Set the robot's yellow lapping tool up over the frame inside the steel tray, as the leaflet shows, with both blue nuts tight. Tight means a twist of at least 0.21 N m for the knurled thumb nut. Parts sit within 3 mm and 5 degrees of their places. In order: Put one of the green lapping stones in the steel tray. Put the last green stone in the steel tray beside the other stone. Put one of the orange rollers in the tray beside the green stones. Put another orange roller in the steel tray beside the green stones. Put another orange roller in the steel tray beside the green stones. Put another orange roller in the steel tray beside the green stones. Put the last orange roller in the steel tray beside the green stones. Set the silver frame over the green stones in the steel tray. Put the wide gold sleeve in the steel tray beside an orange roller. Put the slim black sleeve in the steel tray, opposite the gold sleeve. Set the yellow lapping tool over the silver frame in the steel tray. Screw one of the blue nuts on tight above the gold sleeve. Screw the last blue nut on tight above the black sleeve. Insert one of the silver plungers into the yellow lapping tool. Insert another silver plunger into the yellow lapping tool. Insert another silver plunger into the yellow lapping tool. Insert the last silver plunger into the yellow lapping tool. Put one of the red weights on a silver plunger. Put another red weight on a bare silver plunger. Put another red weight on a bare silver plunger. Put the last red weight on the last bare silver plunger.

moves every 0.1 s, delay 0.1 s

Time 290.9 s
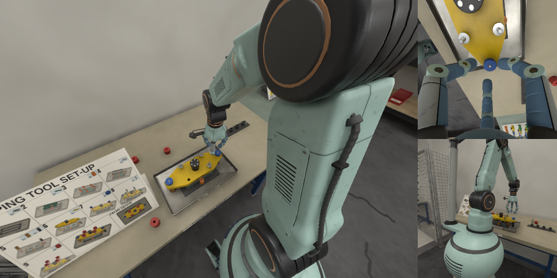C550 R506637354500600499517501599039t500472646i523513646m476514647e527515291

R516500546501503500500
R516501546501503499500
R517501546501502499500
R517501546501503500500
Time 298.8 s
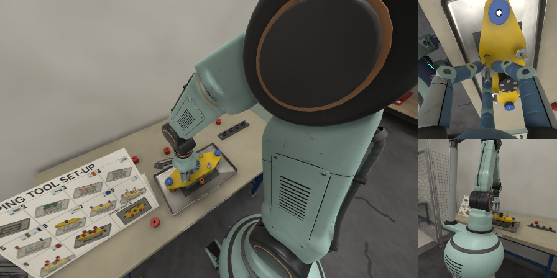C550 R478642322498600499514501599016t500484646i515508646m487507646e521513284

R500506500
R500508500
R500510499
R500513500
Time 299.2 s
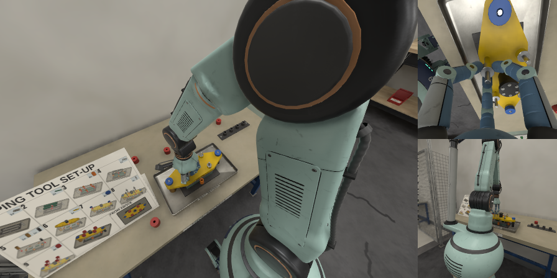C550 R478644322498600499514501599016t500484646i515508646m487507646e519514286

R500515500
R500513500
R500508500
R500504500
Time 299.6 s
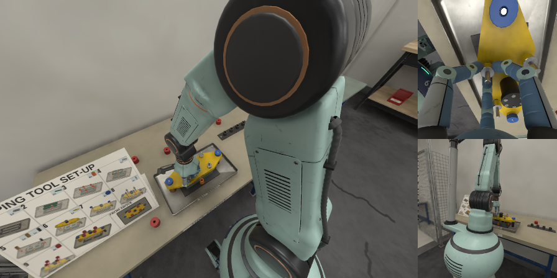C550 R478651322498600499514501599016t500484646i515508646m487507646e516516290

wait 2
Rt500507497i491494495m509495495
Rt500499500i499500500m501500500
Rt500498500i502501500m498501500
Rt500496500i503502500m497502500
Rt500493500i506503500m492505500
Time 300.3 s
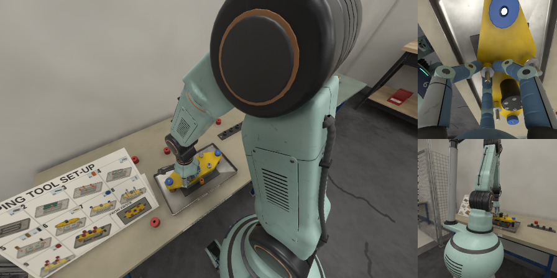C550 R478652322498600499514501599020t500481646i516509646m485508647e515517290

Rt500493500i506504500m492505500
Rt500496500i504502500m494503500
Rm498501500
hold
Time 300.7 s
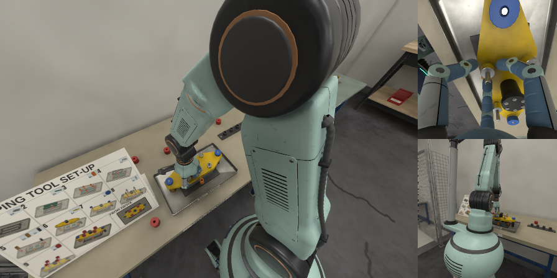C550 R478652322498600499514501599034t500475646i521512646m478512647e515517291

hold
R500491500t500491500i508505500m492505500
R500480500
R499472502500499500500m493504500
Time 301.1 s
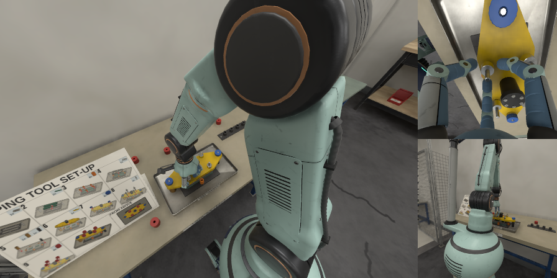C550 R478649322498600499514501599041t500471646i524514646m475514647e516516289

R495469507500497500500
R486475520500494499500
R476485533500491499500
R471493539500489499500
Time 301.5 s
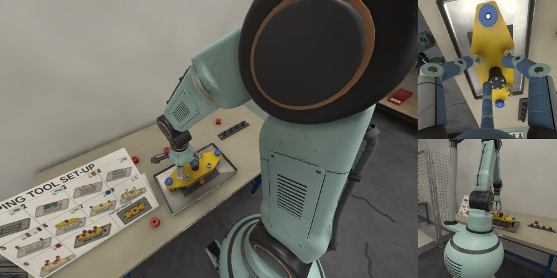C550 R473637329499600499507501600052t500466646i529517646m471517647e520514286

R471497541500489500500
R471499541501488500500
R470500541501487500500
R470502542501487500500
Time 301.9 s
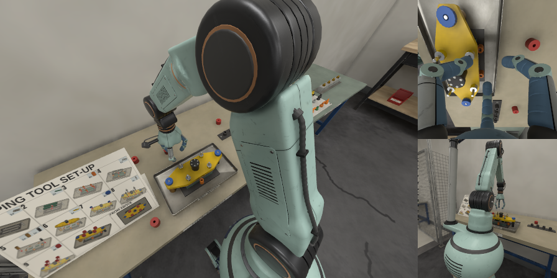C550 R460636347500600499489501599052t500466646i530517646m471517647e511520296

R470504541501487500500
R472511538501487500500
R474519536501487500500
R479529529501488500500
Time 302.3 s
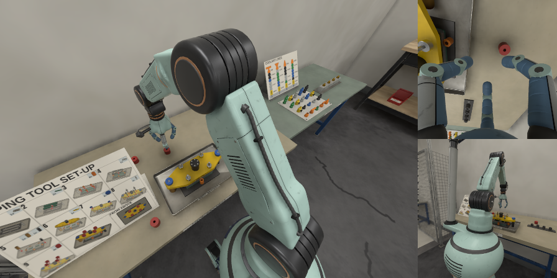C550 R449638362500600499472501596053t500466646i530517646m471517647e500531308

R485535520501490501500
R491536512501491501500
R496534506501492501500
R499529502501494501500
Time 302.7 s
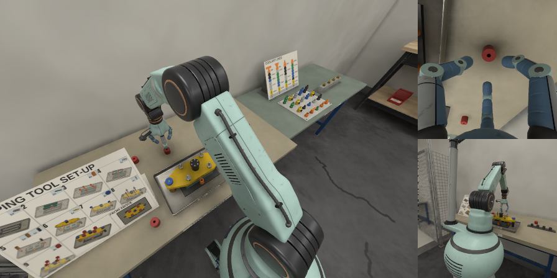C550 R442653372501600499456501590053t500466646i530517646m470517647e492544318

R500523500501496500500
R500513500
hold
hold
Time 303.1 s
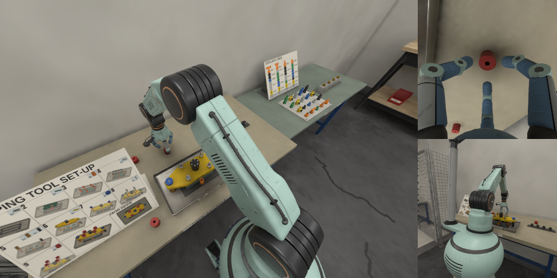C550 R442663373500600500450500587053t500466646i530517646m470517647e490549321

R500506499t500504500i497498500m503498500
R500512500t500503500i495497499m505497499
R500514500500500501500i497498500m503499500
R500513500t500504499i494496498m507496498
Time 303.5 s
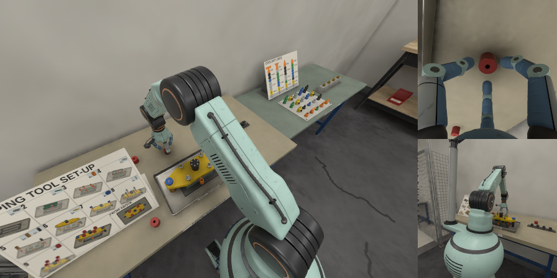C550 R442666373500600500450500587046t500469646i527515646m473515646e489550321

R500511500t500499500i501500500m500500501
R500509500t500505499i494496498m507496498
R500505500t500499501i502502501m497502501
hold
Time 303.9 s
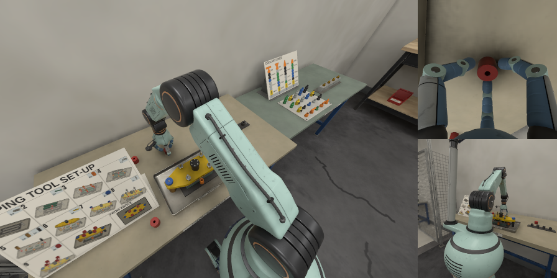C550 R442671373499600500450500587039t500471646i523513645m477513646e488553323

hold
Rt500504500i498498501m503498500
Ri497498501
hold
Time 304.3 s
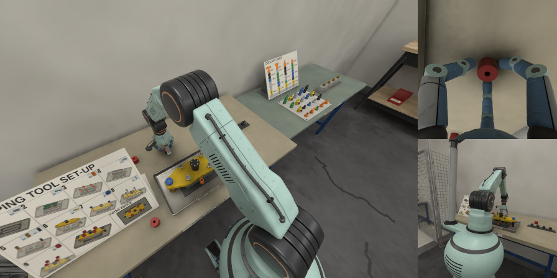C550 R442671373499600500450500587041t500472646i525514646m476514646e488553323

Rt500504500i496498500m504498500
Rt500504501i495497500m503498501
Ri495497500m503498501
Rt500499500i495497500m504498500
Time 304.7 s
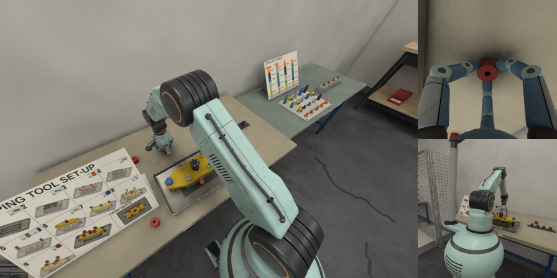C550 R442671373499600500450500587031t500477647i520512647m480512647e488553323

Rt500503498i497498498m504498498
Rt500509496i491495495m510494495
Rt500514495i485492492m515491492
Rt500514494i483491491m517490491
Rt500513495
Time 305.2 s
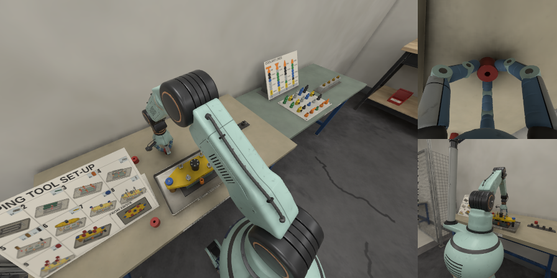C550 R442671373499600500450500587028t500478646i519511646m481511647e488553323

Ri484491492
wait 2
R500492500
R500482500500499500500
R502473499500498500500
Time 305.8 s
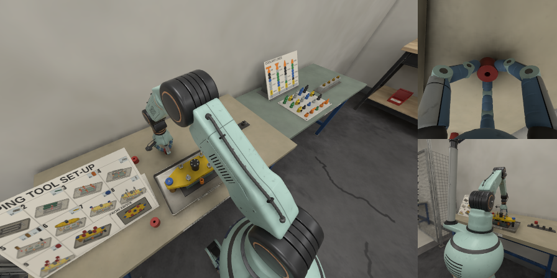C550 R442670373499600500450500587027t500479646i518510646m481511646e488552322

R504468498500497500500
R508463497500497500500
R514460495500496499500
R524462490500495499500
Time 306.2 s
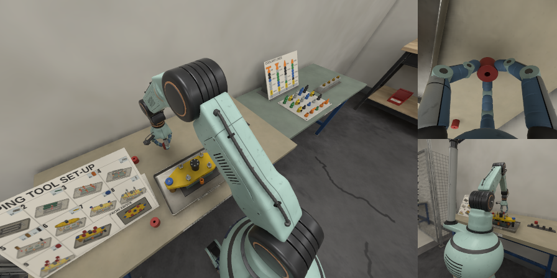C550 R444656372499600500447499585027t500479646i518510646m481511646e492544318

R532467487500494500500
R538475485499494500500
R542481484499495499500
R543487483500495499500
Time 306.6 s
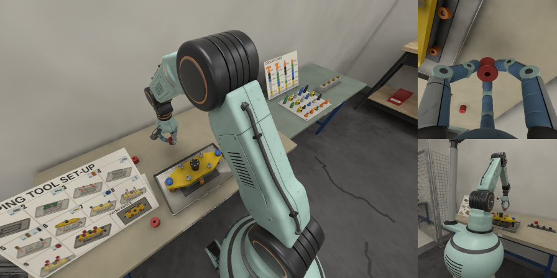C550 R457642367499600500440499580027t500479646i518510646m481511646e503531310

R544490483500494499500
R541491484499495499500
R538492486499496499500
R532493488500497500500
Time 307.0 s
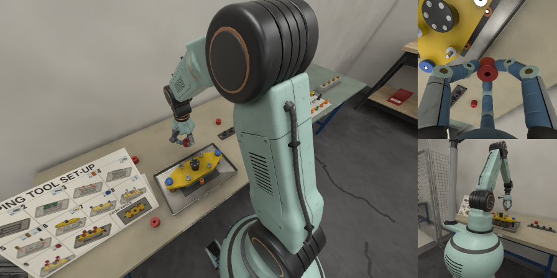C550 R476637359499600500434499575027t500479646i518510646m481511646e515521301

R528494489500497500500
R524495491
R518496493499498499500
R510498496
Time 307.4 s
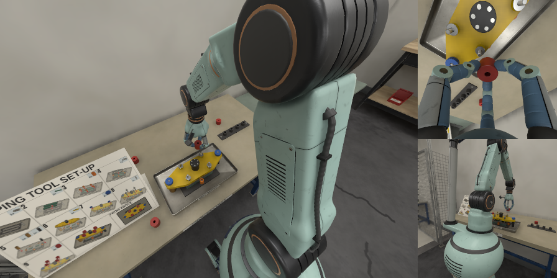C550 R487634355499600500430499572027t500479646i518510646m481511646e522516294

R503499499500500499500
hold
Ri484493492m516489491
R499501499
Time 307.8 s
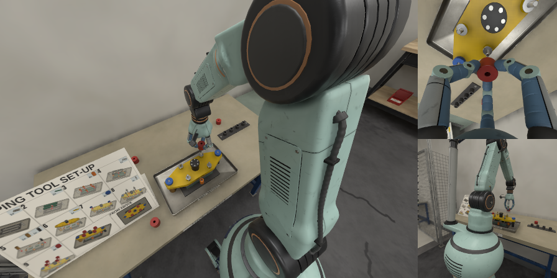C550 R491634353500600500430500571027t500479646i518510646m481511646e523516293

R498505496499500500500
R498509494498500499500
R498510495
R499509498
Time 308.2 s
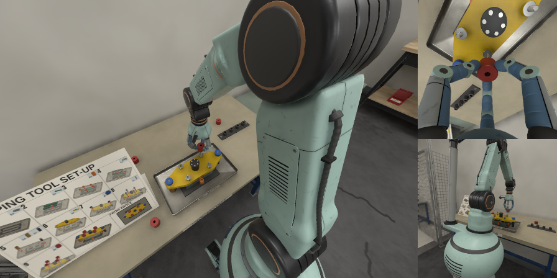C550 R490636352500600499430501571027t500479646i518511646m481511647e522516294

R500506499
R500504500
R500504500
R500504500
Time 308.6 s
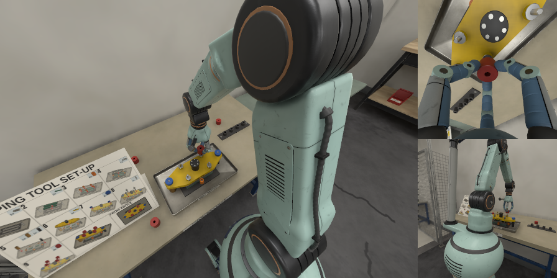C550 R490639351501600498430502571027t500479646i518511646m481511647e521517296

R500505500
R500506500
R500508500
R500509500
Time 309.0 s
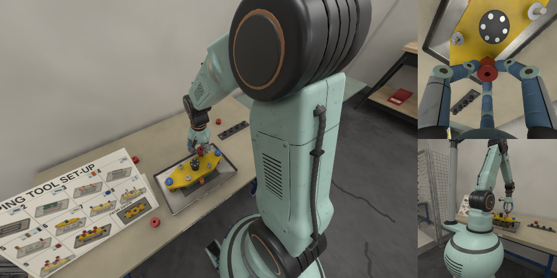C550 R490641351501600498430502571027t500479646i518511646m481511647e520518297

R500508500
R500505500i485491493m517490491
R500502500
hold
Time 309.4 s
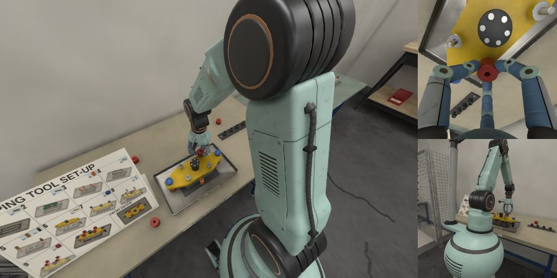C550 R490645351501600498430502571027t500479646i518511646m481511646e519519299

hold
R500500500t500506498i492496497m509495496
Rt500501500i499500500m500499500
Rt500498500i502501500m498501500
Rt500496500i503502500m496502500
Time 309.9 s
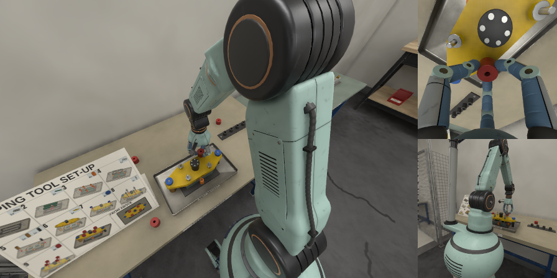C550 R490645351501600498430502571029t500478647i519511647m480511647e519519299

Rt500491500i508504500m493504500
Rt500491500i508504500m493504500
Rt500495500i505503500m496503500
hold
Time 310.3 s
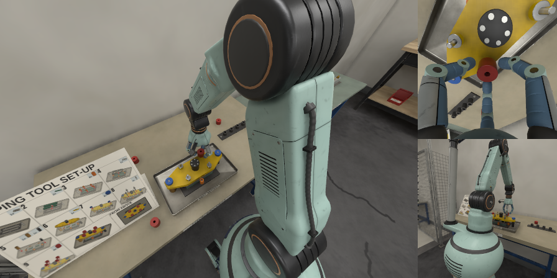C550 R490645351501600498430502571045t500469647i526515647m474515647e519519299

hold
hold
R500491500t500497500i503502500m497501500
R501482502
R505484514500499500500
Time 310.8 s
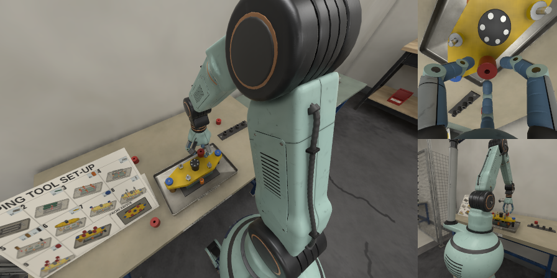C550 R490642351501600498430502571049t500467647i528516647m472516647e519519298

R509490528500498500500
R512496539500497500500
R513499545500497500500
R514501547501497500500
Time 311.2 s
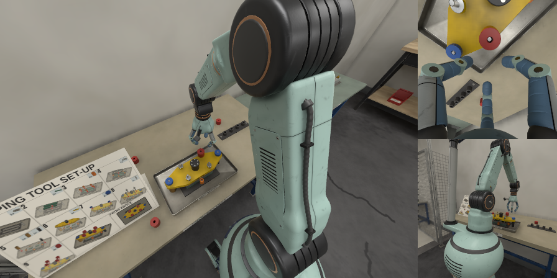C550 R494638364500600498427502569053t500466647i530517647m470517647e520520302

R515502547501496500500
R516502548501496500500
R515502548501495500500
R515502548501495500500
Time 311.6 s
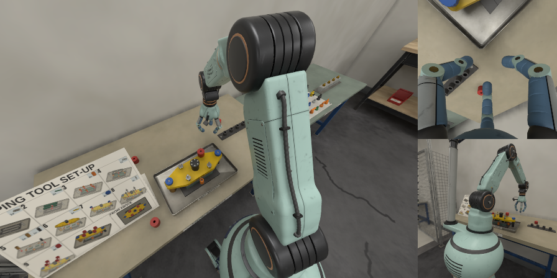C550 R501639386500600498423501564053t500466647i530517647m470517647e521527315

R515502548501496500500
R515502548502496500500
R514503547502496500500
R514508546501496500500
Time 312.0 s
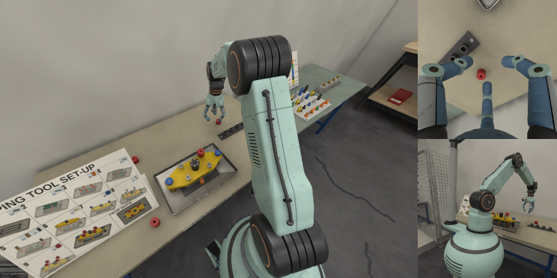C550 R508640407500600499419500559053t500466647i530517647m470517647e522538329

R514514545501496500500
R512522540501496500500
R509529531501497500500
R506532520502497500500
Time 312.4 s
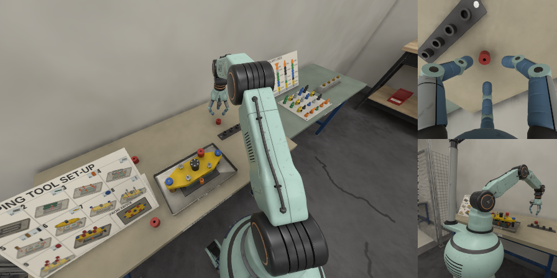C550 R514648425500600499416500554053t500466647i530517647m470517647e525555343

R503531511
R501528506501498500500
R500523503
R500513501
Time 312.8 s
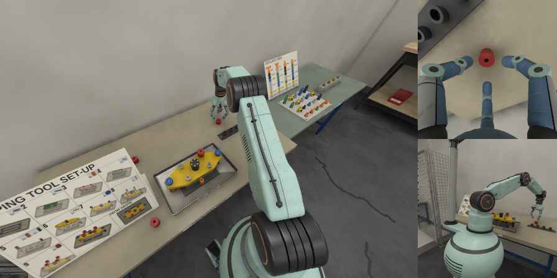C550 R515659430500600500414500551053t500466647i530517647m470517647e526567349

hold
hold
hold
R501507500t500501500i499499500m501500500
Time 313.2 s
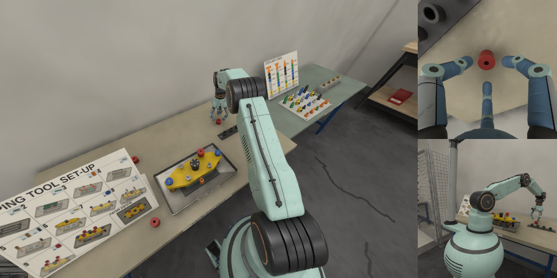C550 R515663430500600500414499551053t500466647i530517647m470517647e525569350

R501513500500500499500t500505499i494497499m506497499
R501515500t500504500i497498500m503498500
R500514500t500505499i494496498m507496498
R500511500t500499500i500499500m501500500
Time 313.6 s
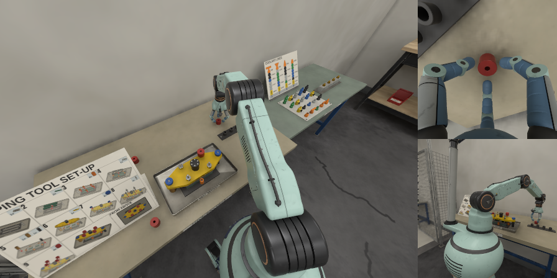C550 R516668430500600500414500551045t500470646i526515646m474515646e525571350

R500509500t500499500i501500500m499501500
R500505500
hold
hold
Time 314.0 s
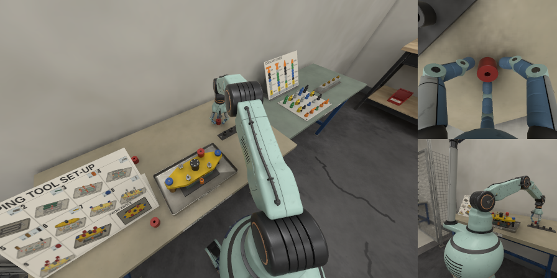C550 R516671430500600500414500551045t500469646i526515646m474515646e525573351

Rt500504500i496498500m503498500
hold
Rt500504500m504498500
Rt500504500i496498500m504498500
Rt500504500i496498500m504498500
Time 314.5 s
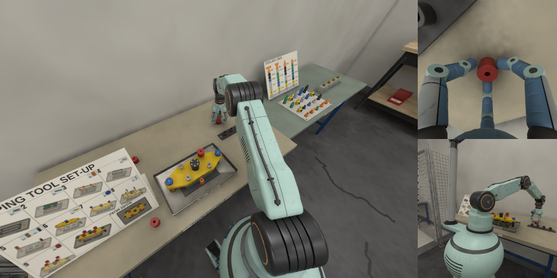C550 R516671430500600500414500551038t500473646i523513646m476514646e525573351

Rt500504500m504498500
Rt500504500i496498500m504498500
Rt500504500i501500500m504498500
Rt500501499i497499499m502499499
Rt500505497i492496496m507496496
Rt500508496i487493494m511493494
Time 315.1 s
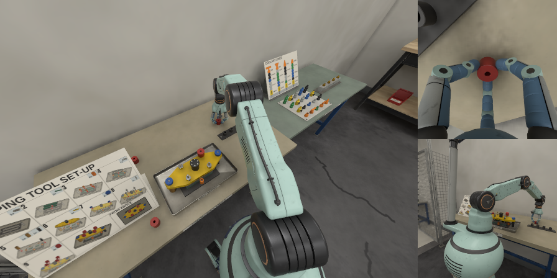C550 R516671430500600500414500551030t500477646i521512647m481512647e525573351

hold
Ri489494495
hold
hold
R500490500500498500500
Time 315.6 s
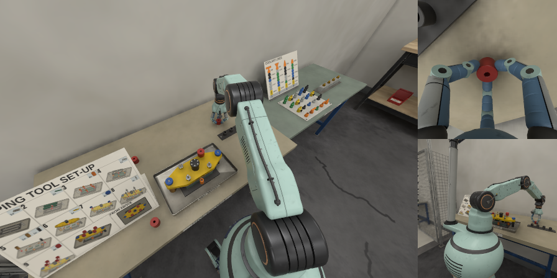C550 R516671430500600500414500551028t500478646i519511646m481511646e525573351

R500480500500497500500
R499472498500495500500
R498466495500492500500t500508497m511494495
R494460489500490500500t500510496i487493494m513493494
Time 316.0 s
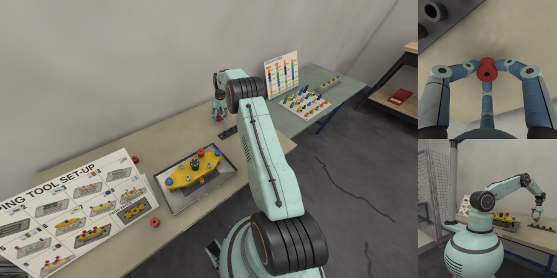C550 R515662430500600500411500545028t500478646i519511646m481511646e525569349

R490458481499488500500t500511496i486492493m515492493
R485464471499487500500i485492493
R481471463500486500500
R479481457500485500500t500511495
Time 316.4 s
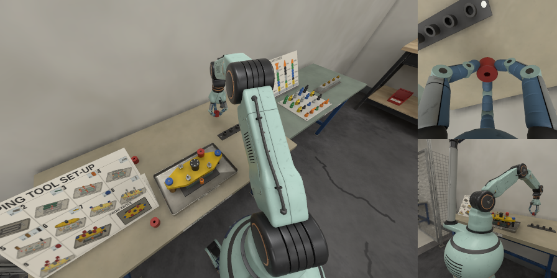C550 R510645420500600500404500527027t500479646i519510646m481511646e524553341

R477490456499485500500
R476493454499485500500
R477494455499485499500
R477494455499484499500
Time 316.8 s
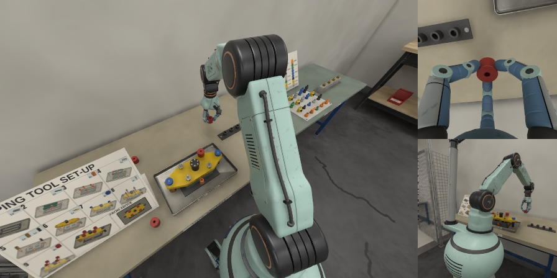C550 R501641403500600501400500507027t500479646i519511646m481511646e520537327

R476495454499484500500
R476495454499484501500
R476494454499484500500
R476494454499485500500
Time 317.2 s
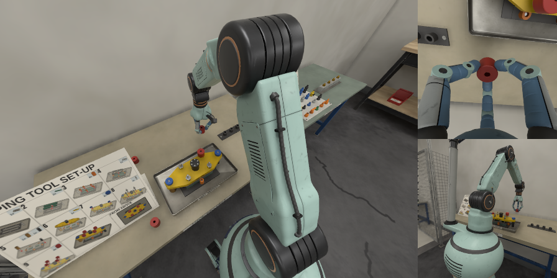C550 R489639380500600501402500480027t500479646i519511646m481511646e517528314

R476495455500485500500
R477495455500486500500
R477494455499486500500
R478494457499487500500
